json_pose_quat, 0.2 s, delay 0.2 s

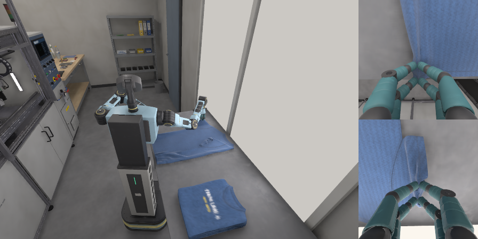R 489 -522 890, 1 0 -100, 96 30 0, 0, tips 18 -6 132, 19 10 132, -19 6 133, -19 -9 132. L 257 -77 861, 0 0 -100, -96 -29 0, 0, tips 19 5 132, 19 -10 132, -19 -8 132, -19 7 132. Base. Camera -897 -342 1810, 83 2 -56, 3 -100 1
{"right": {"position": [0.489, -0.522, 0.890], "rotation": [0.003, 0.593, 0.805, 0.000], "gripper": 0.000, "thumb": [0.018, -0.006, 0.132], "index": [0.019, 0.010, 0.132], "middle": [-0.019, 0.006, 0.133], "ring": [-0.019, -0.009, 0.132]}, "left": {"position": [0.257, -0.077, 0.861], "rotation": [0.002, 0.804, -0.594, 0.001], "gripper": 0.000, "thumb": [0.019, 0.005, 0.132], "index": [0.019, -0.010, 0.132], "middle": [-0.019, -0.008, 0.132], "ring": [-0.019, 0.007, 0.132]}, "base": [0.000, 0.000, 0.000]}

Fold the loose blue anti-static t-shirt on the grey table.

{"right": {"position": [0.450, -0.534, 0.936], "rotation": [0.000, 0.593, 0.805, -0.001], "thumb": [0.018, 0.025, 0.110], "index": [0.019, -0.032, 0.099], "middle": [-0.019, -0.035, 0.097], "ring": [-0.019, 0.033, 0.098]}, "left": {"position": [0.252, -0.078, 0.868], "rotation": [0.002, 0.805, -0.594, 0.001], "thumb": [0.019, -0.024, 0.111], "index": [0.019, 0.034, 0.098], "middle": [-0.019, 0.035, 0.098], "ring": [-0.019, -0.033, 0.099]}}
